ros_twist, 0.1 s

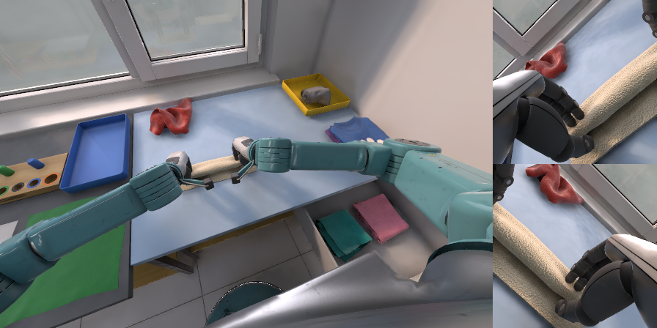R 528 -125 738, 14 6 -99, 99 5 14, 25, tips 15 27 124, 21 67 125, 4 66 125. L 534 41 738, 14 -6 -99, -99 6 -14, 24, tips 15 -27 124, 21 -66 125, 4 -67 126. Base. Head -20 54. Camera 203 -25 1203, 55 -20 -81, -34 -94 0

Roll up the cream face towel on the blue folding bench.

right_twist: {linear: {x: 0.007, y: -0.005, z: 0.026}, angular: {x: -0.03, y: 0.19, z: 0.00}}
right_gripper: {position: 0.024}
right_thumb: {thumb_x: 0.000, thumb_y: 0.000, thumb_z: 0.000}
right_index: {index_x: 0.000, index_y: 0.000, index_z: 0.000}
right_middle: {middle_x: 0.000, middle_y: 0.000, middle_z: 0.000}
left_twist: {linear: {x: 0.000, y: 0.000, z: 0.000}, angular: {x: 0.00, y: 0.00, z: 0.00}}
left_gripper: {position: 0.024}
left_thumb: {thumb_x: 0.000, thumb_y: 0.000, thumb_z: 0.000}
left_index: {index_x: 0.000, index_y: 0.000, index_z: 0.000}
left_middle: {middle_x: 0.000, middle_y: 0.000, middle_z: 0.000}
cmd_vel: {linear: {x: 0.000, y: 0.000}, angular: {z: 0.00}}
head: {pan: 0.00, tilt: 0.00}
